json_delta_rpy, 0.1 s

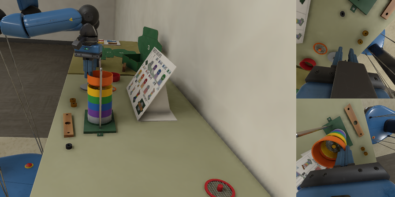R 514 -102 206, 0 0 -100, -100 1 0, 4. L 463 116 158, 0 0 -100, -81 -59 0, 22. Base. Camera 772 -1018 513, -1 92 -38, 99 5 9

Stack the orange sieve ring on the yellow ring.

{"right": {"position": {"x": 0.2, "y": 0.2, "z": -0.5}, "rotation": {"roll": 0.0, "pitch": -0.1, "yaw": 0.3}, "grip": 0.00}}
